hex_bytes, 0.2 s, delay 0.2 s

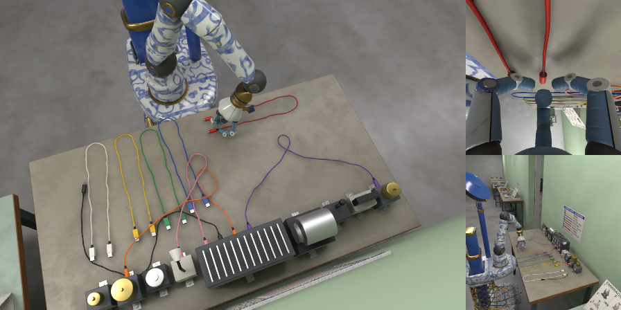R -40 1057 567, -51 84 -20, -8 -28 -96, 28, tips 0 -23 133, 20 12 133, 17 -10 96. Base. Camera 1086, 2 92 40, 100 -2 0

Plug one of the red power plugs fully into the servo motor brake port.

7B580787C7F28087E8CD5800800800800800800800800800800800800
